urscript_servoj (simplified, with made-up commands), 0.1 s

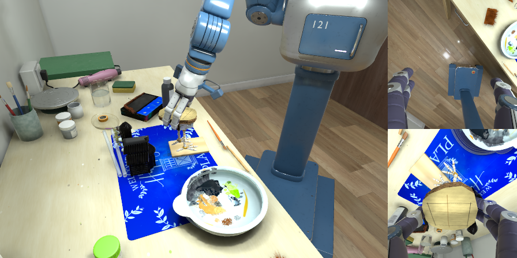R joints 144 4 105 -36 -41 24, 535 -324 165, 2 -34 -94, 100 4 1, 77, tips 0 -52 146, 12 41 147, -12 44 147. L joints 160 0 87 0 -72 90, 547 225 362, 0 0 -100, 0 -100 0, 126, tips 0 75 145, 12 -74 147, -12 -74 147. Torso joints 669. Camera 1050 -40 521, -75 -35 -56, -42 91 1
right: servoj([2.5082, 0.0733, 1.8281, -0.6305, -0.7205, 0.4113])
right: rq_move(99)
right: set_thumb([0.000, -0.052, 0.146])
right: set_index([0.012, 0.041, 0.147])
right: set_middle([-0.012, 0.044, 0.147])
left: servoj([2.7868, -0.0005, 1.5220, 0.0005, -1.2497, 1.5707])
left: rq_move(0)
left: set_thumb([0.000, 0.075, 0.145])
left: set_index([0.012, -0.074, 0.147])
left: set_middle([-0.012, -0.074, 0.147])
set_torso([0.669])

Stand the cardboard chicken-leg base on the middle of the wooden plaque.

right: servoj([2.5494, 0.1015, 1.9558, -0.6954, -0.7093, 0.5918])
right: rq_move(130)
right: set_thumb([0.000, -0.042, 0.146])
right: set_index([0.012, 0.035, 0.146])
right: set_middle([-0.012, 0.034, 0.146])
left: servoj([2.7841, -0.0001, 1.5195, 0.0002, -1.2491, 1.5707])
